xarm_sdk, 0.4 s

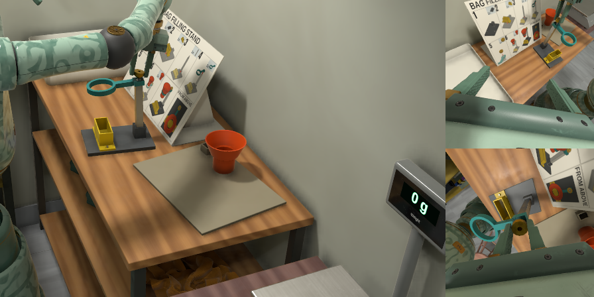R 493 74 214, -18 0 -98, 97 -15 -18, 28. L 308 448 308, 59 -50 -63, -67 -74 -4, 110. Camera 103 -1533 1003, 32 79 -52, 94 -33 8
right.set_servo_cartesian([492.8, 74.4, 214.4, -169.7, 1.6, 81.7])
right.set_gripper_position(215)
left.set_servo_cartesian([308.5, 447.8, 308.2, -176.0, -50.6, -45.4])
left.set_gripper_position(850)

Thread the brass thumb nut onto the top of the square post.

right.set_servo_cartesian([490.7, 74.4, 211.5, -180.7, -0.4, 81.6])
right.set_gripper_position(1)
left.set_servo_cartesian([308.6, 447.8, 308.3, -175.9, -50.6, -45.4])
